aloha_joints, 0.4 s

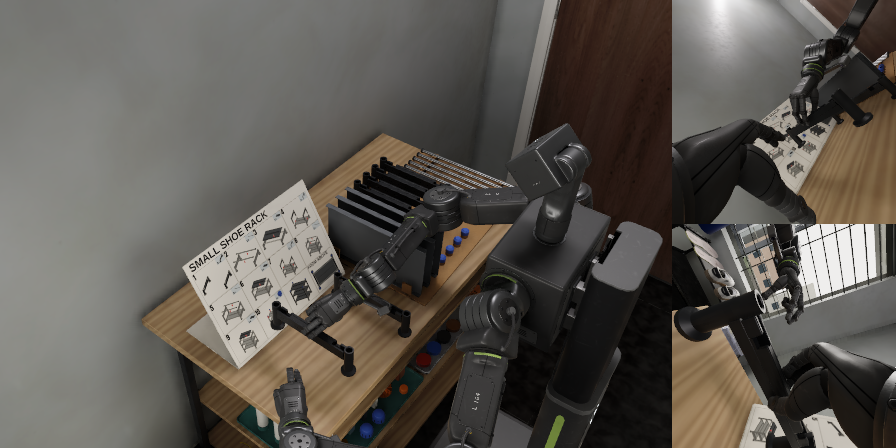R joints 73 -12 -89 82 30 -40 17, 437 323 143, 50 29 -82, -2 94 33, 17, tips 13 26 105, 18 54 105, 3 56 107, -8 34 55, -17 33 50. L joints 133 122 -129 91 142 -69 -85, 360 488 145, 44 -42 -79, -55 57 -61, 81, tips 12 10 103, 20 -89 104, 5 -89 105, -9 -34 55, -18 -33 50. Torso joints 688. Base. Camera -209 1128 1407, 44 -60 -67, -81 -59 0
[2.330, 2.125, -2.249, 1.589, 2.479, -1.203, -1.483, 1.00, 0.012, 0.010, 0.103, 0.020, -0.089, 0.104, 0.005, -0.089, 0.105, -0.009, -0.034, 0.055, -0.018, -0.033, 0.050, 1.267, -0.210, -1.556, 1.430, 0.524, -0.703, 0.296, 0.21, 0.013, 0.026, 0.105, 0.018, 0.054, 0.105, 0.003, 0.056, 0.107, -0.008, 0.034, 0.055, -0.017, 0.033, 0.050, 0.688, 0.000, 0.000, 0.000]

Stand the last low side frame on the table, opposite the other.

[2.330, 2.125, -2.247, 1.589, 2.480, -1.204, -1.482, 1.00, 0.012, 0.011, 0.103, 0.021, -0.089, 0.104, 0.005, -0.090, 0.105, -0.009, -0.034, 0.055, -0.018, -0.033, 0.050, 1.200, -0.226, -1.560, 1.389, 0.470, -0.682, 0.275, 0.03, 0.014, 0.042, 0.099, 0.017, 0.044, 0.102, 0.003, 0.049, 0.104, -0.009, 0.034, 0.055, -0.018, 0.033, 0.050, 0.688, 0.000, 0.000, 0.000]
